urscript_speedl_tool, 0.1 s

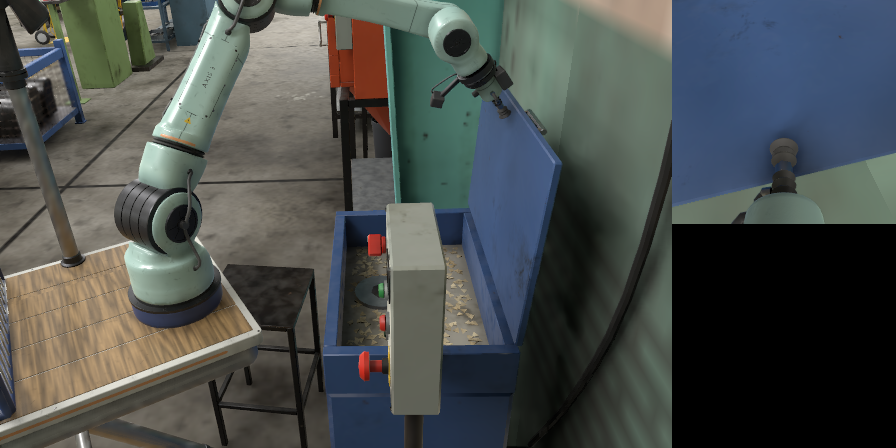R 310 387 1081, 58 81 11, -9 -7 99, 40. Camera 1637, -3 49 87, 100 5 0

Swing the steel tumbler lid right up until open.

speedl(in_tool([-0.078, -0.017, 0.063, -0.11, -0.14, -0.08]), a=5)
rq_move(0)
